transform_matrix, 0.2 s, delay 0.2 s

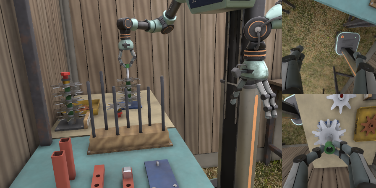R 369 -407 260, 0 0 -100, 96 -28 0, 16, tips 0 -18 145, 12 17 147, -12 15 146. L 203 362 188, 0 0 -100, 0 -100 0, 126, tips 0 75 145, 12 -74 147, -12 -74 147. Base. Camera 755 866 422, -33 -91 -25, -93 36 -5
right matrix: 0.277 0.961 0.000 0.369 0.961 -0.277 0.001 -0.407 0.001 0.000 -1.000 0.260; gripper: 0.016; thumb: 0.000 -0.018 0.145; index: 0.012 0.017 0.147; middle: -0.012 0.015 0.146
left matrix: 1.000 0.002 -0.001 0.203 0.002 -1.000 -0.004 0.362 -0.001 0.004 -1.000 0.188; gripper: 0.126; thumb: 0.000 0.075 0.145; index: 0.012 -0.074 0.147; middle: -0.012 -0.074 0.147
base: 0.000 0.000 0.000

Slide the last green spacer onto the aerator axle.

right matrix: 0.277 0.961 -0.001 0.369 0.961 -0.277 0.002 -0.405 0.002 -0.001 -1.000 0.214; gripper: 0.001; thumb: 0.000 -0.002 0.138; index: 0.012 0.001 0.141; middle: -0.012 0.006 0.143
